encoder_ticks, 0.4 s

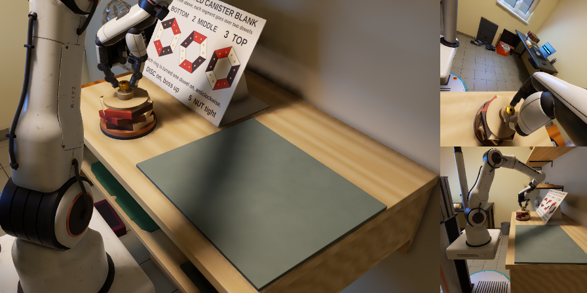R joints -36 18 91 2 105 -148, 383 377 129, -1 -2 -100, -80 59 0, 12, tips 22 42 176, 22 87 177, 9 64 90, -14 61 81, -31 59 73. Torso joints 428. Base. Camera -53 -600 661, 50 65 -57, 80 -60 2
1644,2251,3080,2069,3237,370,12,22,42,176,22,87,177,9,64,90,-14,61,81,-31,59,73,428,0,0,2048

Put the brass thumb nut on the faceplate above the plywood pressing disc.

1644,2252,3078,2069,3238,370,11,5,44,176,40,85,177,9,63,95,-14,60,85,-31,59,77,428,0,0,2048
